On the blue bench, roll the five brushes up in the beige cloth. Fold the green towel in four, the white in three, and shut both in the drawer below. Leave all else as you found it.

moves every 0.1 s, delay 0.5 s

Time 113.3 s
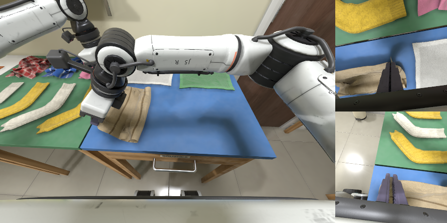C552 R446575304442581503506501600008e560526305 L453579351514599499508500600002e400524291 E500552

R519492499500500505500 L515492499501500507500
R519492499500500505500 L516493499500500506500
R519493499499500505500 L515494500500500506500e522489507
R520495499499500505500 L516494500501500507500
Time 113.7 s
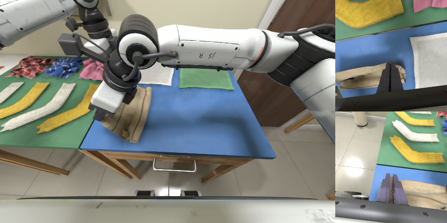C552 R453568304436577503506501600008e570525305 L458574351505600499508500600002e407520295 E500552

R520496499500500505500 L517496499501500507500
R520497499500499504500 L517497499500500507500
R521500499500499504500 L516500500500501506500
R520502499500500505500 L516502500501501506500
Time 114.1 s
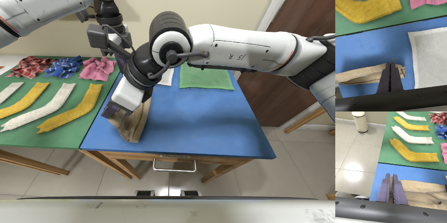C552 R461564303430572503507502600008e582528303 L465570351495600500507501600002e416516298 E500552

R519505499500500505500 L516504499501500507500
R518507499500500505500 L516505499501500507500
R517509499500500505500 L514507500500500506500
R514509499500500504500 L512507500500500505500
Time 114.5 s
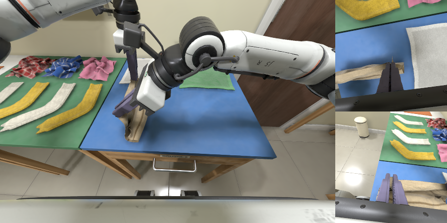C552 R470563303425567503506502600008e594532299 L472569350485599500508501600002e427513301 E500552

R511508499500500503500 L509506500500500504500e517499501
R508507499 L506505500501500503500e510496499
L504503500e504497499
hold
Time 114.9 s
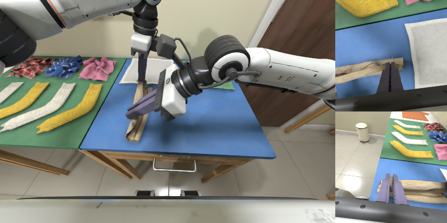C552 R478566302420560504506502600008e605538293 L479571350475597501508501600002e437513303 E500552

hold
hold
R503502500500500501500 L502501500500500501500
R506504499500500502500 L504502500500500502500
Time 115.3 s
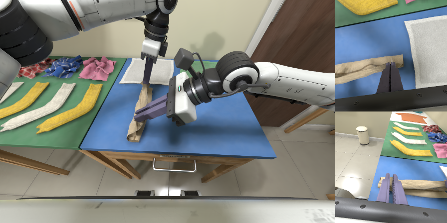C552 R482569302419558504506502600008e610541290 L482573350471596501508501600002e443513303 E500552

R509506499499500503500 L506504500500500503500
R510507499499500503500 L508505500500500504500
R511508499500500503500 L508506500500501504500
R510509499500500504500e514506486 L508507500500501504500
R509510499500500504500 L506508500501500504500
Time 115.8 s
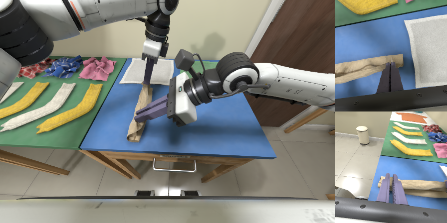C552 R483569302418557504506502600008e612543289 L483574350470595501508501600002e444513303 E500552

R508511499500500503500 L506508501501500504500
R507511499499500503500 L506508501500500504500
R507512499499499503500 L505509500500500504500
R507513499 L504510500501501504500
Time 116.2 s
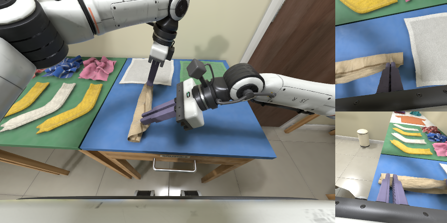C552 R487572302415553504506502600008e617546283 L486576349465594501508502600002e451514303 E500552

R505513499500500502500 L503509501501501503500
R504513499 L503509501500500503500
R503512499500500501500 L502509500500500502500
R502509499499500501500 L501507500501500502500
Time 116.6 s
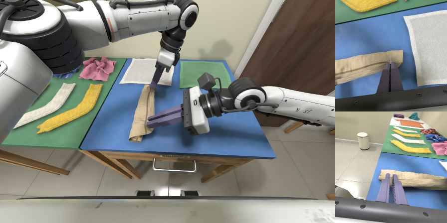C552 R490577302413549504506503600008e621550278 L488580349459591501507502600002e458517303 E500552

R501506499499500501500 L500504501
hold
R500501499 L500501501
L500500501500501500500
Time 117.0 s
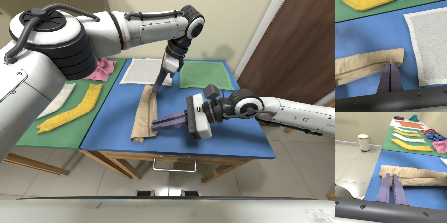C552 R492583302411546504506502600008e623553274 L490584349455589501507503600002e462520302 E500552

hold
hold
hold
hold
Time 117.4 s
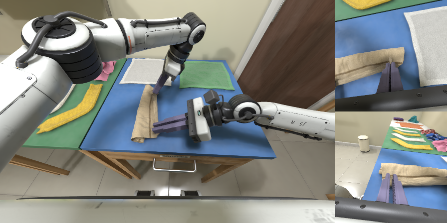C552 R493585302411545504506503600008e624554274 L490585349453588501507502600002e462521302 E500552

hold
hold
hold
hold
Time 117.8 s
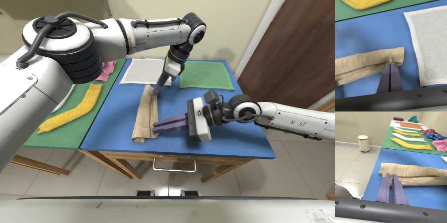C552 R493585302411545504506503600008e624554274 L490585349453588501508502600002e462521302 E500552

R501502499 L501502501
R501505499 L502504502501500500500
R502506498 L502505502
R502506498 L502505501
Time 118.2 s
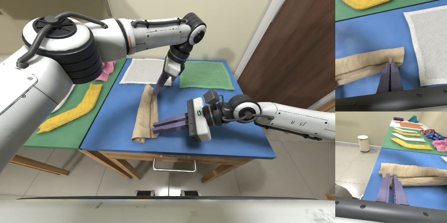C552 R493585302411545504506503600008e624554274 L490585349453588502508502600002e462521302 E500552

L501503501
hold
R500500498500499499500
hold
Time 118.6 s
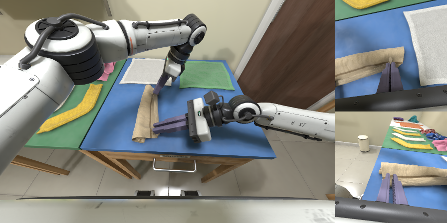C552 R493586302411545504506503600008e624555273 L491587349453588502507502600002e463522302 E500552

hold
R500501497499500500504 L500500502500500500510
R500501496499500500511 L501500504501500500516
R501500495 L501500504501500499500
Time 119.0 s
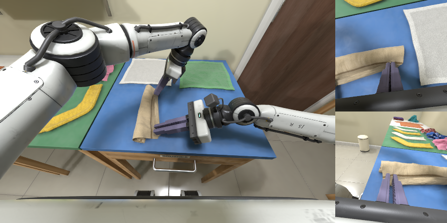C552 R494587302411545504506502600008e624555272 L491588349453588502507502600002e464523302 E500552

R501500494499499500520 L500499504501500499521
R501500497500500500500 L501500503500500499500
R501500497500500500510 L502500503500501499509
R501500497 L501501503500501498500
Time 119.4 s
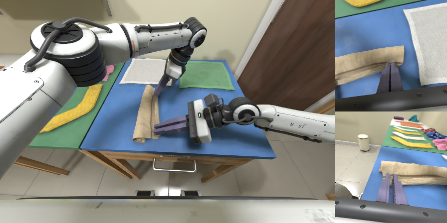C552 R494587301411545504506502600008e624555272 L491588350453588501507502600002e465523302 E500552

L501500503
R500500499
hold
hold
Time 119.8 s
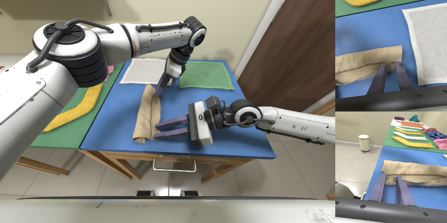C552 R494588299411545504505503600037e625555271 L492588351454589502507501600036e465523302 E500552

hold
R503499500500500499500 L502501500500499498500
R506499500 L505501499500499496500
R509499500500500498500 L508501499500500493500
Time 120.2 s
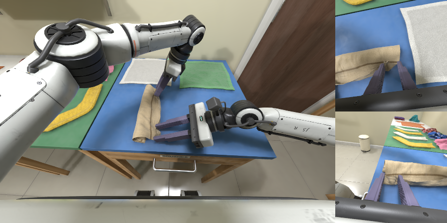C552 R494588299411545503505503600038e625555271 L492588352456590502508501600036e465523302 E500552

R511499499500500497500 L510501499500500492500
R512499500500501497500 L510502499499500492500
R511500500 L509502499499500493500
R508500500500500499500 L507501500500500494500
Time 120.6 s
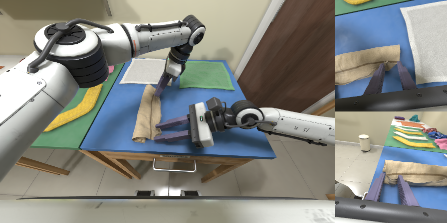C552 R495587298411546504505503600038e626554270 L493588352458590502507501600036e464523302 E500552

R505500500 L504500500500500496500
R502499500500500499500 L502500500
R501500500
hold
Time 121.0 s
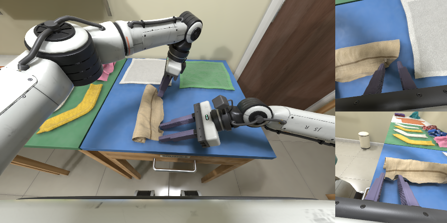C552 R500587298413549504506502600038e629552267 L497589352468595502507501600036e460523303 E500552

hold
R508494501499500497500 L501495499499502497500e495492500
R516487502499501495503 L503489498498505495504e491490500
R524483505498503493500 L503484498498508493500
